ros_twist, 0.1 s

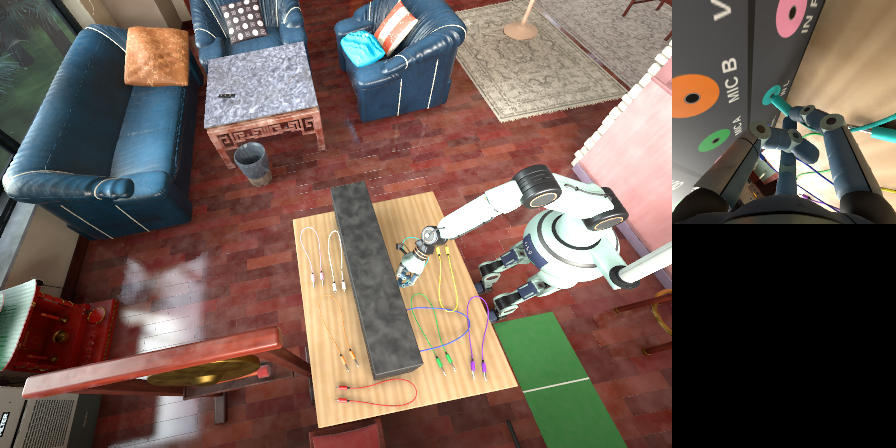R 695 21 67, 58 31 -75, -81 24 -53, 21, tips 0 28 102, 7 12 147, -6 12 147. Base. Camera 918 402 1254, -2 -51 -86, -98 20 -9

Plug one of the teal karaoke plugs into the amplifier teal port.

twist: {linear: {x: 0.019, y: -0.006, z: 0.001}, angular: {x: 0.00, y: 0.00, z: 0.00}}
gripper: {position: 0.005}
thumb: {thumb_x: 0.000, thumb_y: 0.000, thumb_z: 0.000}
index: {index_x: 0.000, index_y: 0.000, index_z: 0.000}
middle: {middle_x: 0.000, middle_y: 0.000, middle_z: 0.000}
cmd_vel: {linear: {x: 0.000, y: 0.000}, angular: {z: 0.00}}
